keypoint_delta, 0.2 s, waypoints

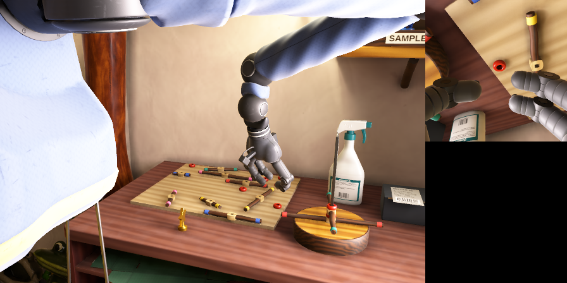R 173 422 1064, 27 92 29, -59 -8 80, 31, tips 0 -28 158, 15 26 160, -15 26 160. Base. Camera 524, 0 27 96, 100 0 0

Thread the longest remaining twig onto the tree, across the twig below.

R475505553497502490515501491t500500500i500500500m500500501 B500500500
